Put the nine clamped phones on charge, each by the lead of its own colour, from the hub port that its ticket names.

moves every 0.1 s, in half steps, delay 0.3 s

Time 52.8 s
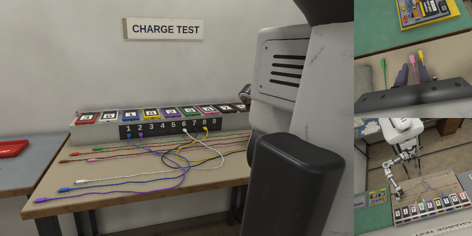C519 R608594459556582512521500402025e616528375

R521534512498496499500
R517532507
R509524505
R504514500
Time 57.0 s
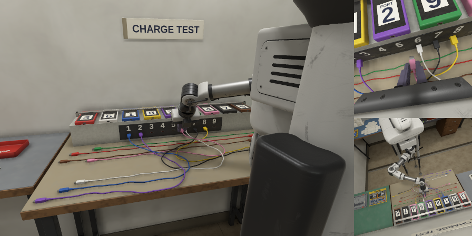C519 R501589456488582556598500521015e592525396

R463518514
R479508522
R492502523
R495500518
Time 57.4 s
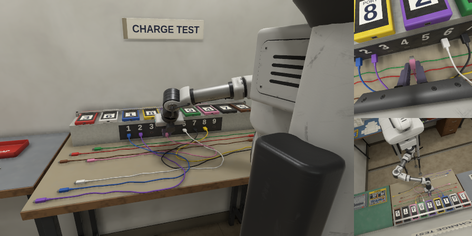C519 R488594456488582556597499522015e580528402

R499500511
hold
hold
R500500500
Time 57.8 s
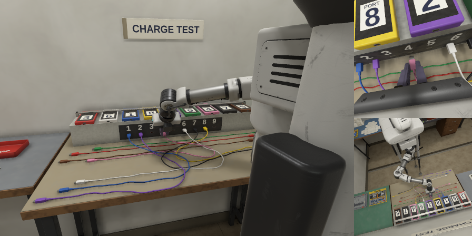C519 R486594460488582556597499523015e578529403

hold
R499500502
R498502508
R496504511
R497502514
R495500518
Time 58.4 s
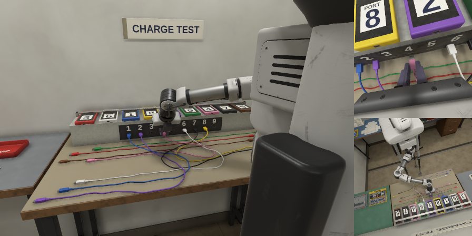C519 R486594460488582556597499523015e578529403

R494498524
R494500524
R495500525
hold
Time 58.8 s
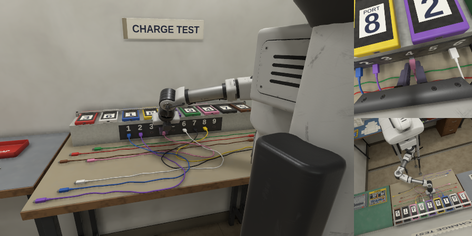C519 R485595463488583555597499522015e577530404

R498500512
R500500504
hold
hold
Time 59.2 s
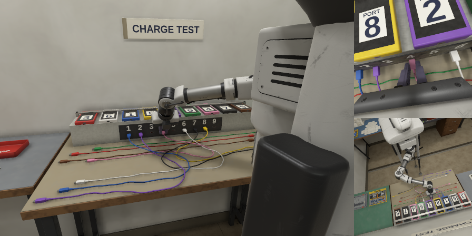C519 R485595464488583554597499523015e576530404

R499500502502500501510
R499500502500500500500
hold
R500498500
R502490492
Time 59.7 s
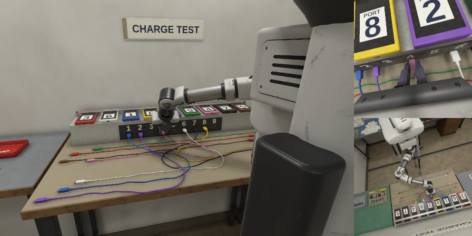C519 R485595464488583555597500523016e576530404

R509478484500502500500
R530466478500512500500
R558460477500526500500
R589468483500540500500e541464475
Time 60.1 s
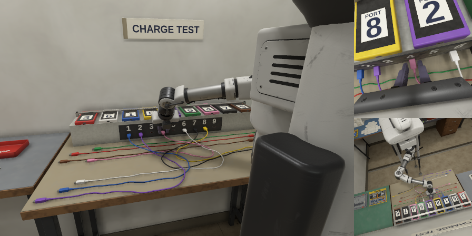C519 R486593463488583555597499522025e577529404

R610480492500550500500e544474474
R617490498500556500500e544482474
R619494499500558500500
R621498500500560500500
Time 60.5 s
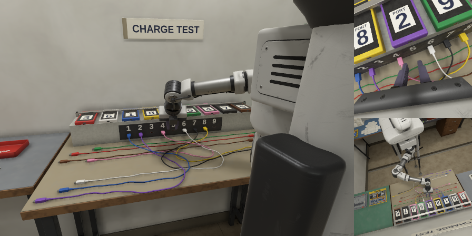C519 R502586459502582557600500498025e585523399

R621498500500558500500
R619500499500558500500
R619500499499558497500
R621502500499558497500
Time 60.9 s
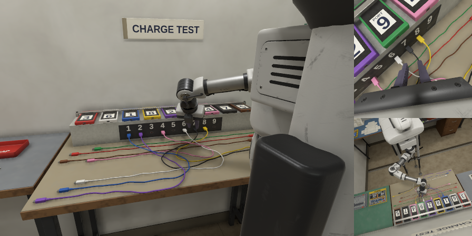C519 R526585459524582552591500458025e593521394

R621502500501558498500
R619504499500558500500
R619506499500556500500
R617510498498556499500
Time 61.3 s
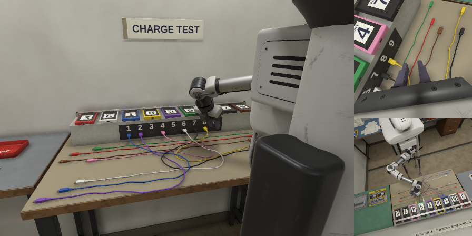C519 R550586459543582538567500426025e600521390

R610514499501552498500
R582526500501538498500
R554538502500522500500
R526534503500510500500
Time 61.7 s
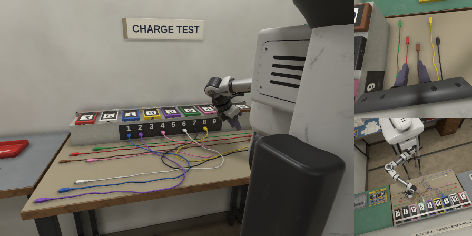C519 R574587458554582519533499406025e605523386

R512524502
hold
hold
hold
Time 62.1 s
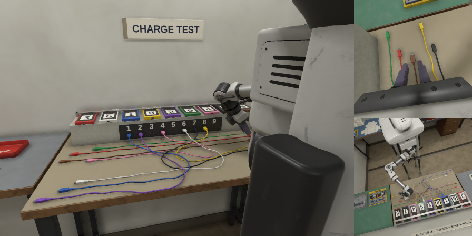C519 R581594458556582513523499403025e606527385

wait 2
R506508501
R515518506
R523530508
R523536508498502499500
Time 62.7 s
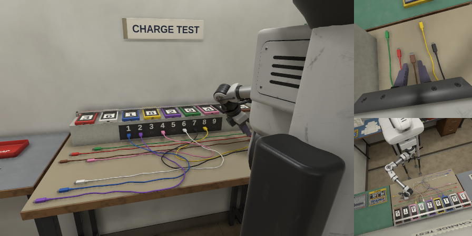C519 R581594459556582513523500403025e607527385

R518534505
R509524505
R505512503
hold
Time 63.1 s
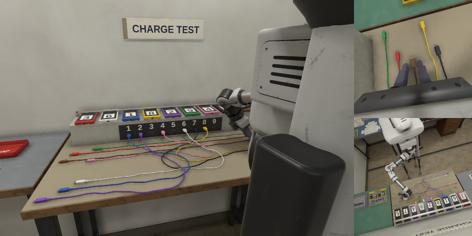C519 R586601460556582512522499403025e607530385

hold
R498500499500500500475
hold
hold
hold
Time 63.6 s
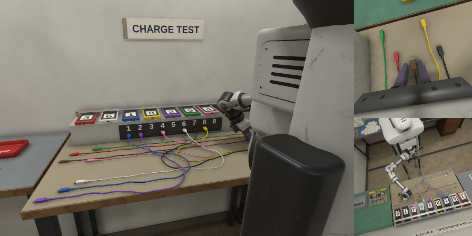C519 R586602460557582512522499403025e607531385

hold
hold
hold
hold
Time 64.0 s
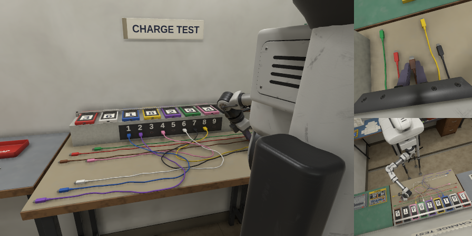C519 R586602460557582512522499403015e607531386

R499486502500498500500
R495472502500494500500
R482464508500478500500
R467468514500462500500
R457478520500448500500
R453488520500442500500
R450494520500440500500
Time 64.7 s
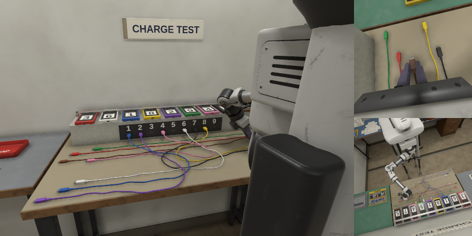C519 R584597461555582518532499405015e608527384

R445494520500438500500
R442492518500438500500
R436492513499438502500
R426490510499440502500
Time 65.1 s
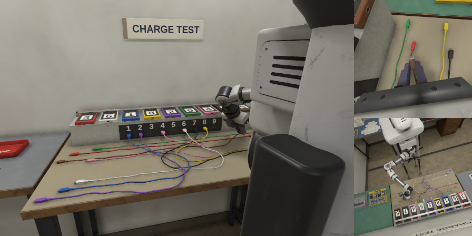C519 R574595466544582538567499425015e610524381

R416488504501440503500
R403484497502440501500
R389484489500440500500
R375484482500442500500e477492521
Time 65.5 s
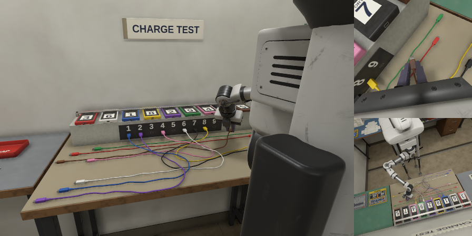C519 R561593468524582552592499460015e611524379

R366488474499448502500e467492530
R364494466499458502500
R366500461500470500500
R379508463500480500500
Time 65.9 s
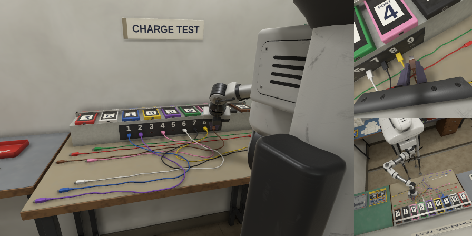C519 R538590466501582557600499500015e608522383

R395516472500486500500
R416524486
R435528498
R459522512
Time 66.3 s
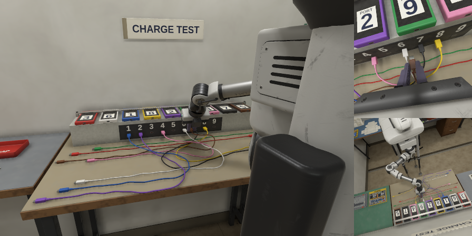C519 R512590459489582556598499520015e597524392

R477510521e475506516
R491500525e486500508
R494500519e490500506
R499500511e497498501
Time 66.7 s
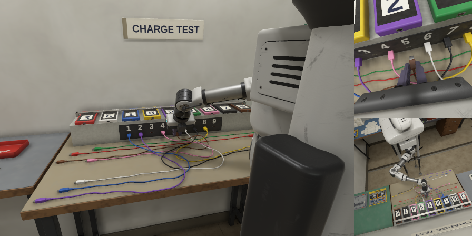C519 R500595460488582556598499522015e589527398

R500500504
hold
hold
R500500504
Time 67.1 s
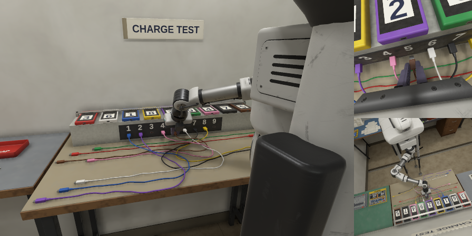C519 R499595463488582556598499522015e587527399

R498498508501498503500
R498498512
R496498516
R496500520
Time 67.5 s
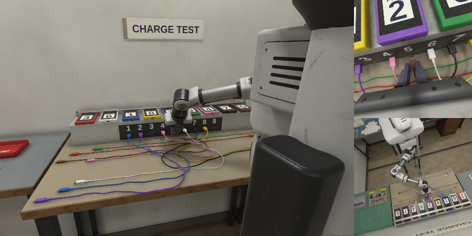C519 R499595464488582556597499522015e587527399

R494500524
R495500522
R496500520
R499500511
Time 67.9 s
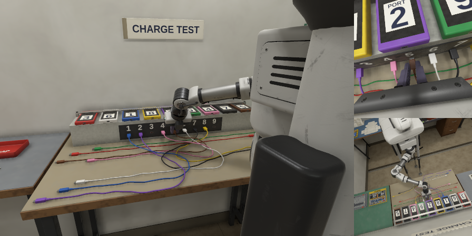C519 R498595467487582555597500523015e586528400

R500500504
hold
hold
R499500502500500500510
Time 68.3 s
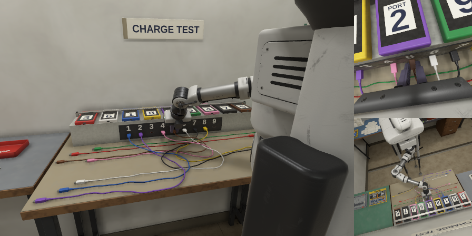C519 R498595467487582555597500523015e586528400

hold
R500500500
R500498500
R502490492
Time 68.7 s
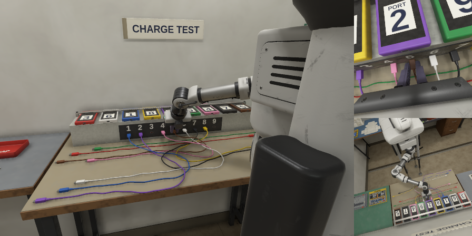C519 R498595467487582555597500523017e586528400

R501478482502498501500
R483466465500486500500
R455460453500474500500
R422468446500460500500
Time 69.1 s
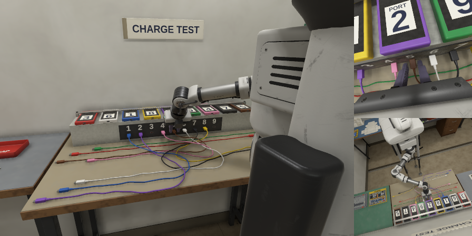C519 R498593466487582556597500523025e587526399

R398480444500448500500
R385490448500442500500
R382492453500442500500
R382496458500442500500
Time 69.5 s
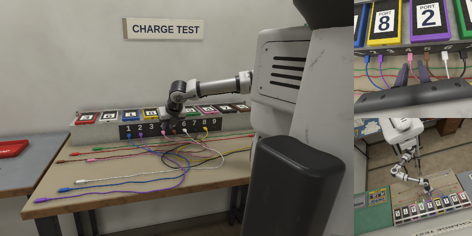C519 R484586456473582550588500547025e584524400

R383498460500442500500
R382498462499442502500
R381498464501442503500
R381500464502442501500
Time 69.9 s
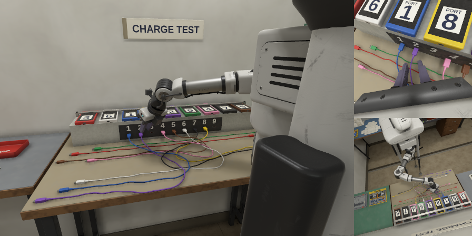C519 R460585447455582535562500579025e573527405

R381502464502442501500
R382502462500442500500
R383506460500442500500
R385508460502444501500
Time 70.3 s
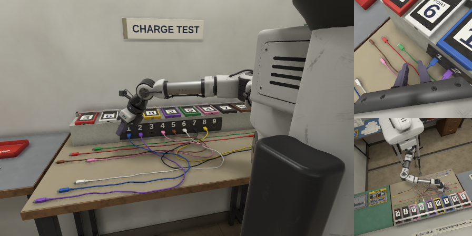C519 R436585440445582514526500597025e555533410

R391512461502448501500
R418524471502462501500
R447536480502476501500
R474534493
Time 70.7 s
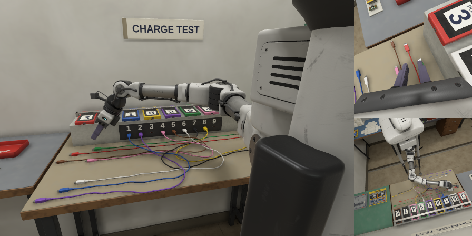C519 R412587432443582492487501599025e531541409

R488524498
hold
R499504502500500500500
hold
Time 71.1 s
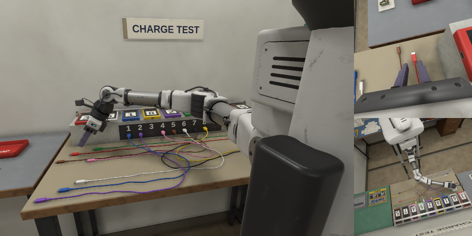C519 R405593429444582486476500597025e522546407

hold
hold
R494508499
R485520498500502500500
